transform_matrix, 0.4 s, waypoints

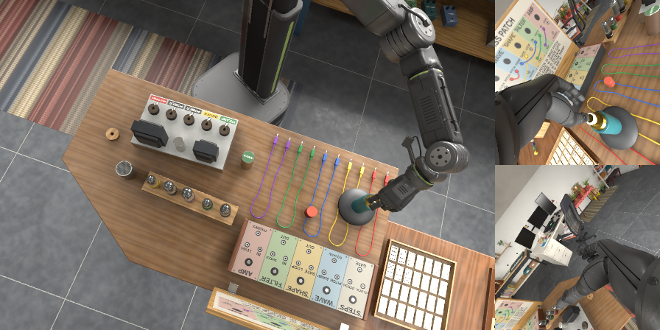R 563 -186 1291, 15 96 -25, 91 -23 -35, 81, tips 13 -10 103, 18 89 104, 3 90 105, -11 90 102, -24 88 86. L 208 724 1002, 1 4 -100, -100 4 -1, 23, tips 12 -21 105, 21 -57 107, 6 -57 106, -9 -34 51, -19 -34 46. Base. Camera 599 571 1821, -23 -16 -96, -75 66 7
right matrix: 0.396 0.906 0.152 0.563 0.169 -0.235 0.957 -0.186 0.903 -0.353 -0.246 1.291; gripper: 0.081; thumb: 0.013 -0.010 0.103; index: 0.018 0.089 0.104; middle: 0.003 0.090 0.105; ring: -0.011 0.090 0.102; little: -0.024 0.088 0.086
left matrix: -0.043 -0.999 0.008 0.208 -0.998 0.043 0.042 0.724 -0.042 -0.006 -0.999 1.002; gripper: 0.023; thumb: 0.012 -0.021 0.105; index: 0.021 -0.057 0.107; middle: 0.006 -0.057 0.106; ring: -0.009 -0.034 0.051; little: -0.019 -0.034 0.046
base: 0.000 0.000 0.000

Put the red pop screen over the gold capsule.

right matrix: 0.397 0.905 0.152 0.563 0.169 -0.235 0.957 -0.187 0.902 -0.354 -0.246 1.291
left matrix: 0.034 -0.992 0.119 0.293 -0.953 0.004 0.303 0.633 -0.301 -0.124 -0.946 0.947; gripper: 0.048; thumb: 0.012 -0.009 0.105; index: 0.020 -0.070 0.106; middle: 0.005 -0.069 0.106; ring: -0.009 -0.034 0.055; little: -0.018 -0.033 0.050
